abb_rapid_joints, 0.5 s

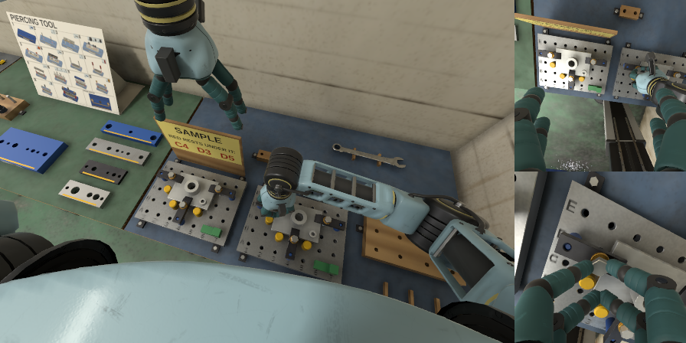R joints 44 21 -77 112 -132 99 -24, 322 -10 82, 0 0 -100, 29 -96 0, 10, tips 18 -14 130, 19 13 131, -19 5 128, -19 -5 128. L joints 116 48 -87 119 116 -101 164, 362 143 396, 0 0 -100, 0 -100 0, 112, tips 19 66 131, 19 -66 131, -19 -66 131, -19 66 131. Torso joints 830. Base. Camera 119 11 652, 48 7 -87, 15 -99 0
T_ROB_R: MoveAbsJ [44.4,21.0,-77.4,112.1,-131.5,99.3,-24.5], vmax, fine, tool0;
T_ROB_R: g_MoveTo 10.3;
T_ROB_R: Set_thumb [18.0,-13.7,130.3];
T_ROB_R: Set_index [18.6,12.9,130.7];
T_ROB_R: Set_middle [-18.6,4.8,127.9];
T_ROB_R: Set_ring [-18.6,-5.1,128.0];
T_ROB_L: MoveAbsJ [115.8,48.0,-86.8,119.1,116.3,-100.6,164.1], vmax, fine, tool0;
T_ROB_L: g_MoveTo 111.7;
T_ROB_L: Set_thumb [18.6,66.1,131.0];
T_ROB_L: Set_index [18.6,-66.1,131.0];
T_ROB_L: Set_middle [-18.6,-66.1,131.0];
T_ROB_L: Set_ring [-18.6,66.1,131.0];
Set_torso [829.9];
Set_base [0.0,0.0,0.0];

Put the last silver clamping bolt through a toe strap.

T_ROB_R: MoveAbsJ [42.5,16.3,-75.3,107.7,-133.9,100.8,45.8], vmax, fine, tool0;
T_ROB_R: g_MoveTo 0.0;
T_ROB_R: Set_thumb [18.1,6.8,120.9];
T_ROB_R: Set_index [19.6,-20.8,108.9];
T_ROB_R: Set_middle [-18.6,-18.9,112.7];
T_ROB_R: Set_ring [-18.6,18.8,112.8];
T_ROB_L: MoveAbsJ [115.7,48.1,-86.8,119.2,116.2,-100.5,164.1], vmax, fine, tool0;
Set_torso [830.7];
Set_base [0.1,0.2,0.0];
